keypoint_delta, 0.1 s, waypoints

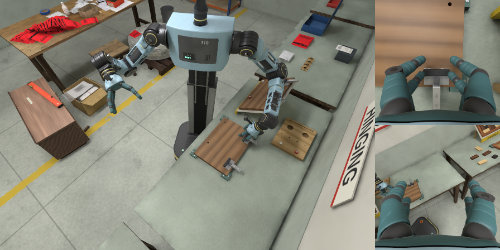R -292 653 592, 49 51 -70, -87 22 -45, 112, tips 19 -66 131, 19 66 131, -19 66 131, -19 -66 131. L 319 1012 654, -32 91 26, 62 0 78, 44, tips 19 30 131, 19 -30 131, -19 -34 133, -19 30 133. Base. Camera 1067, -2 81 58, 100 3 0

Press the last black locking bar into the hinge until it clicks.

R499499499501501500501501500 L510481495507498510493498510t500500500i500500500m500499499r500503499 B500500500
